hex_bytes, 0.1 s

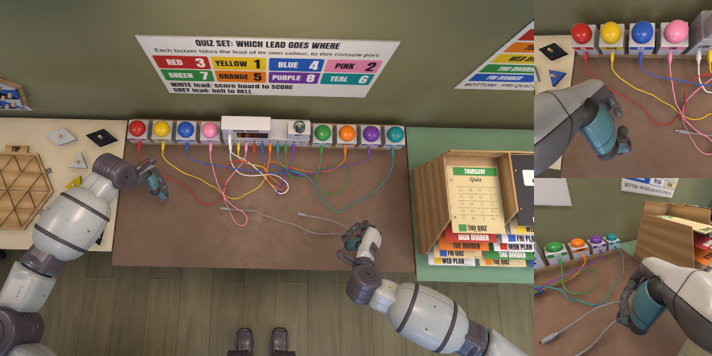R 299 1134 64, -25 91 34, 80 -1 60, 0, tips 25 46 134, 28 63 136, 9 56 79. L -345 1117 192, 44 75 -50, 35 -65 -67, 10, tips 24 -36 133, 26 -80 135, 9 -55 93. Base. Camera 1236, 1 98 22, 100 -1 0

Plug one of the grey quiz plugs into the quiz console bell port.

7F18187E87F980080DFFF800800800800800800800800800800800800800800800E87800800800800800800800800800800800800
